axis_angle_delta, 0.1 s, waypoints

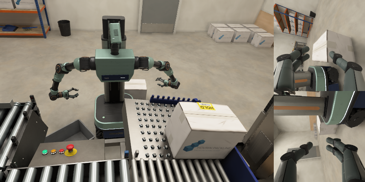R -148 -389 343, -38 91 -15, 9 -13 -99, 35, tips 0 -27 146, 12 26 147, -12 26 147. L -271 511 357, -67 -68 -29, 3 36 -93, 53, tips 0 35 146, 12 -35 146, -12 -35 147. Camera 1452 -63 1613, -77 15 -62, 14 99 7

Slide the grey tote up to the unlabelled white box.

right position: 1.6 -0.6 -0.5; rotation: 0.01 -0.84 0.54 5.6; gripper: 3.1; thumb: 0.0 0.4 -0.2; index: 0.0 -0.5 -0.1; middle: 0.0 -0.5 -0.1
left position: -0.1 -0.1 -0.2; rotation: -0.54 -0.77 -0.33 2.7; gripper: 5.2; thumb: 0.0 0.1 0.0; index: 0.0 0.0 0.0; middle: 0.0 0.0 0.0
